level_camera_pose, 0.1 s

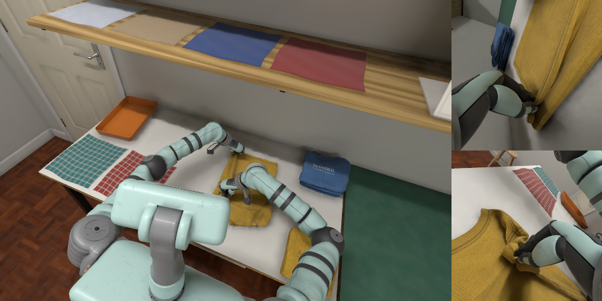R 42 805 489, 0 100 0, -92 0 38, 0, tips 10 33 105, 18 39 104, 3 43 106. L 98 816 732, 16 91 38, -95 4 30, 0, tips 13 -32 105, 18 -43 106, 4 -39 104. Base. Camera 1641, 4 74 67, 100 -5 0
R511701372500600500408500538000t500500500i500500500m500500500 L525704433516591538405504530000t500500500i500500500m500500500 B500500500

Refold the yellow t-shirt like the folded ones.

R512703371500600500408500540000t509541474i495474483m502484490 L525705433t506459473i496529482m501512492
